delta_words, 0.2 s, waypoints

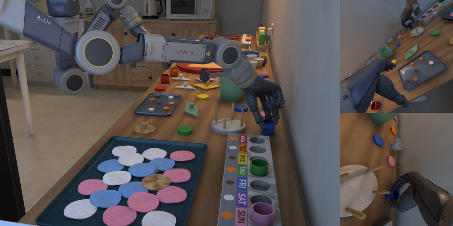R 259 352 879, 31 91 -28, 68 0 74, 31, tips 15 21 124, 24 66 126, 6 68 126, -10 40 66, -21 39 59. L -69 262 1182, 0 100 0, -97 0 22, 96, tips 15 12 123, 21 -106 124, 4 -106 125, -13 -107 122, -28 -104 102. Base. Camera 384, 0 35 94, 100 1 0

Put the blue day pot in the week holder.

R left 2 up 16 near 6 close 16t502518496i499496498m500493497r500500497l499501499 L up 1 near 1 tipaway 0 B500500500
